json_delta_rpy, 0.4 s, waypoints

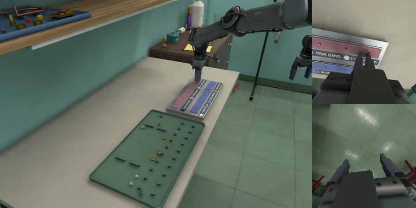R 526 -268 46, 0 0 -100, 0 -100 0, 94. L 649 320 45, 0 0 -100, 77 -63 0, 12. Base. Camera -502 835 627, 83 -19 -52, -23 -97 -1

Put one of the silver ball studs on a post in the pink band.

{"right": {"position": {"x": 0.4, "y": -0.7, "z": 0.2}}, "left": {"position": {"x": 12.5, "y": -6.1, "z": -4.9}, "rotation": {"roll": 0.1, "pitch": 0.5, "yaw": -0.5}, "grip": 0.08}, "base": {"forward": 0.1, "left": 0.0, "turn_left": 0.0}}
